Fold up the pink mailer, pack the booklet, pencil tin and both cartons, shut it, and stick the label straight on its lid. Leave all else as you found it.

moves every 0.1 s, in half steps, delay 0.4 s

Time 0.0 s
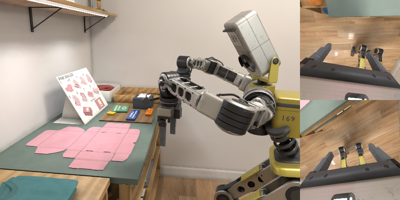C514 R542584572500600500536500593110e587540628 L518590476500600500536500593110e557548417

hold
R500494500 L500494500
R500482500e500482500 L500482500e500482500
R500464500e500464500 L500464500e500464500
R500454500e500456500 L500452500e500456500
R500450500e501456498 L500450500e499456502
R500456500e500460500 L500458500e500460500
R500464500e500462500 L500464500e500462500
R500474500e499466502 L500474500e501464498
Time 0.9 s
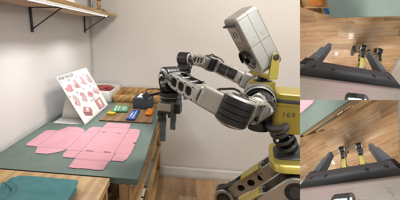C514 R542577573500600500536500593110e587534628 L518582476500600500536500593110e557542417

Re499480502 L500488500e501478498
R500498500 L500498500
hold
hold
hold
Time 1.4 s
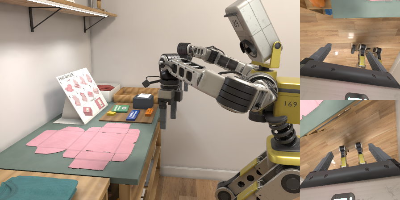C514 R542568572500600500536500593110e586524628 L518574476500600500536500593110e557532417

B501500499
B508500489
B520500472
R498502503 B533499456
L496502505 B541498446
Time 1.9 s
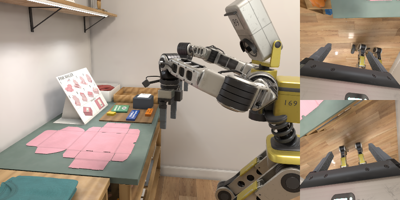C514 R542568573500600500537500593110e587524628 L518574476500600500537500593110e557532417

B543497443
R502500501 B538498449
B528499463
B513500482
R501498496 L502498494 B504500501
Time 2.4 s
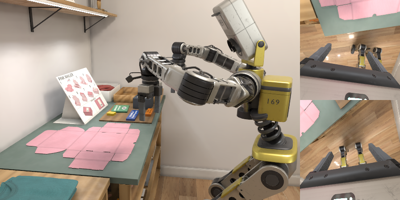C514 R535568594500600500551500586110e589524642 L496574503500600500551500586110e524532438

B505500517
B513500530
R496502502 B520501543
B526501554
R498500496 L500500497 B530501562
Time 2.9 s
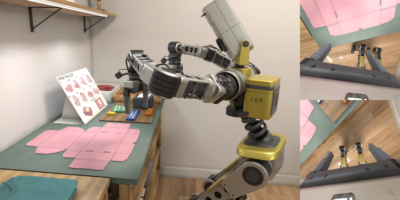C514 R532568603500600500556500583110e587524648 L487574513500600500555500583110e513532448

L501500498 B533502568
B534503571
B534502572
B532502569
L500500500 B529502563
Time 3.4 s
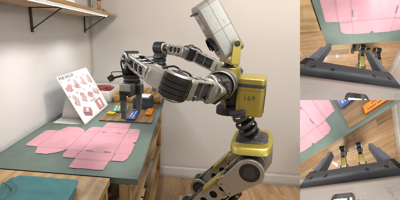C514 R506568592500600500537500593110e551524647 L482574495500600500537500593110e521533436

B525502555
B521501545
B515500532
R500500503 L499500502 B508500518
hold
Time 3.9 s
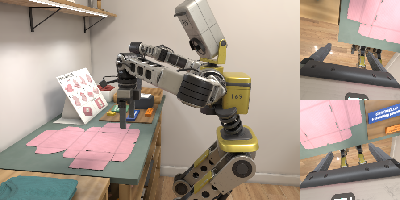C514 R480568572500600500512500599110e510524637 L481574473500600500512500599110e534533425

L500498503
hold
hold
R500500500
hold
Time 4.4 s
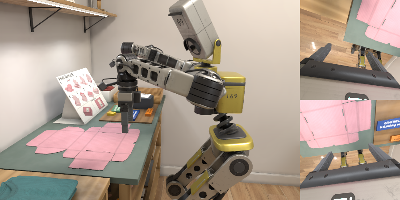C514 R475568566500600500506500600110e500524633 L482574467500600500506500600110e537532423

hold
R503500493497502498482 L498506503
R507500485493504497463 L495512506
R512498472485508493500 L492516507
R521494458477514487482 L492516507500502500500
R529488441469520481500 L492514507
R536482429465526477481 L494514508
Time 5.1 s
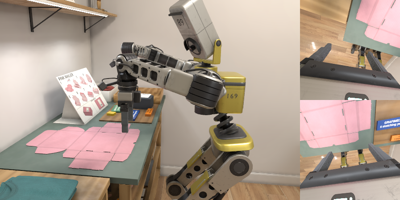C514 R475568565501600498507502600086e500525633 L482575468500600500506500600110e537532423

R541470417461532469500 L494514508
R543458411457536461482 L491516508
R536446413455540457500e494522498 L491516508500502500500
R531436417456542452482e498518503 L494514508
R523426423460542448500e496522499 L494514508
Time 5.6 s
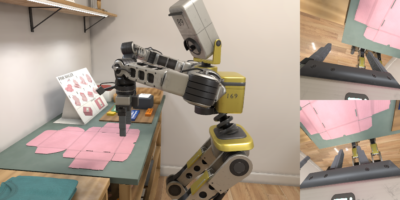C514 R483565550514595471527525593036e498530632 L480579470500600500507500600110e535532424

R513420429463542444500 L492514507
R504418437465544441500 L492514507
R495414445466542440500 L494514508500502500493
R482412455466542437500 L494516508
R469416462468542434500 L492516507500500500495
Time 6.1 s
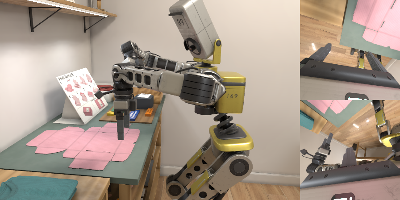C514 R491548527530564429572533560000e496536631 L478583472500600500508500600110e532531425

R460420470471540431500 L492514507500500500500
R451424478472538429500 L494514508500502500495
R442432487473536428500 L494514508
R435442494473536428500 L492514507500500500495
R429454502475536426500 L492516507
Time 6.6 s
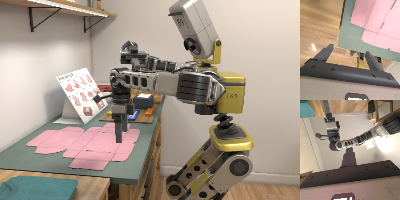C514 R486524514521521404598492520000e496538631 L475587474500600500508500600098e529531427

R421466509474536423500 L494516508502502501494
R408482519476538422500 L494514508
R393498527474540420500 L494514508500500500495
R374522542474546418500 L492514507
R360548557473548415500 L491514508500502500495
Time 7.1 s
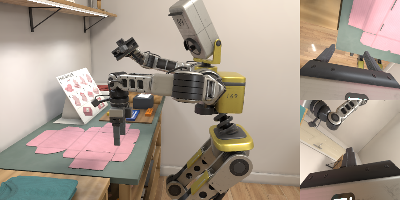C514 R469508512489491401572431499000e498530633 L474591476500600500509500600082e526531428

R358570571472552416500 L494514508
R365590579472554416500 L494514508500500500495
R383606586472556416500e507464472 L492514507
R403616589474556418500e507462465 L492516507500502500494
R431614586476552427500e507462462 L493514505
